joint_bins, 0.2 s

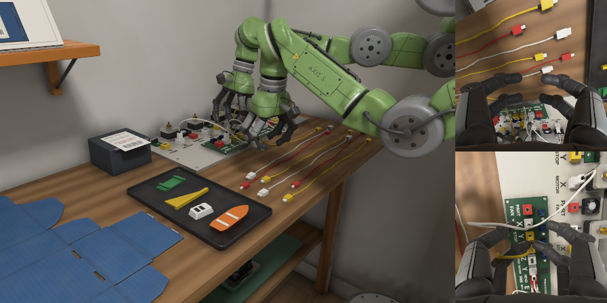R joints -26 24 58 18 43 -108 64, 599 95 79, 10 22 -97, 99 -6 9, 49, tips 19 -31 146, 18 33 146, -18 9 143, -18 -8 143. L joints 2 -45 82 82 68 -148 -49, 406 179 88, 11 -12 -99, 34 94 -7, 27, tips 18 22 130, 18 -21 131, -18 -21 131, -18 21 131. Torso joints 646. Base. Camera -28 831 416, 60 -69 -41, -75 -66 1

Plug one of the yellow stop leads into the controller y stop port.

128 129 127 128 127 129 127 98 128 128 128 128 128 128 128 128 128 128 128 128 128 128 128 128 128 128 128 54 128 128 128 128 128 128 128 128 128 128 128 128 128 128 128 128
